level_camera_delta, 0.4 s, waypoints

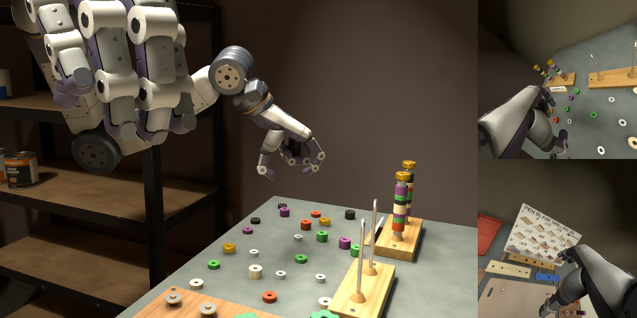R -74 32 258, 0 100 0, 69 0 -72, 96, tips 15 -12 123, 21 106 124, 4 106 125, -13 107 122, -28 104 102. L 93 243 796, 0 100 0, -99 0 -17, 33, tips 16 -13 113, 16 -78 109, 6 -44 75, -10 -40 66, -21 -38 60. Camera 387, 0 25 97, 100 0 0

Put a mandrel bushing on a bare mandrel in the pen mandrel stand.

R500500500 L513532462500480500482t500489493i501510498m500500500r500500500l501500500
